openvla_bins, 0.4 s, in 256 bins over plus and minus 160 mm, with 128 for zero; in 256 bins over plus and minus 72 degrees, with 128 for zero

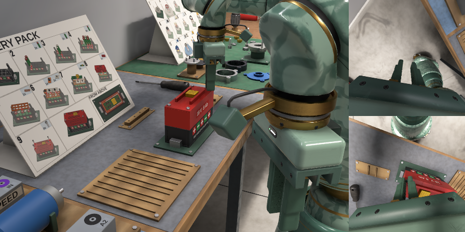R 93 -82 1013, 1 90 43, 10 42 -90, 8. L 125 110 449, 0 90 43, -19 -42 89, 21. Base. Camera 467, 0 -91 -42

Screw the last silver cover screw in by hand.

128 128 128 128 211 167 0 128 128 128 128 128 128 50 128 128 128
